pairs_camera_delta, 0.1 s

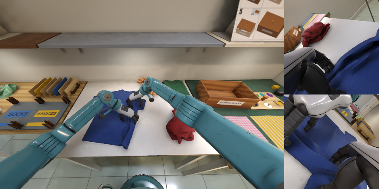R -50 79 683, -1 70 72, -100 -3 2, 59, tips 15 10 124, 21 84 125, 4 84 125. L -82 166 599, 0 70 72, -100 -7 7, 59, tips 15 -10 125, 21 -84 126, 4 -83 125. Base. Head -1 46. Camera 1341, 0 -70 -72

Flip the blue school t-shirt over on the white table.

R: position x=+0 y=+0 z=+1 rotation rx=+0.0 ry=+0.1 rz=+0.0 grip=-9 thumb thumb_x=+0 thumb_y=+5 thumb_z=+0 index index_x=+0 index_y=-5 index_z=+0 middle middle_x=+0 middle_y=-5 middle_z=+0 | L: position x=+2 y=+1 z=+1 rotation rx=+0.0 ry=-0.1 rz=+0.1 grip=-8 thumb thumb_x=+0 thumb_y=-5 thumb_z=+0 index index_x=+0 index_y=+4 index_z=+0 middle middle_x=+0 middle_y=+5 middle_z=+0 | base forward=+0 left=+0 turn_left=+0.0
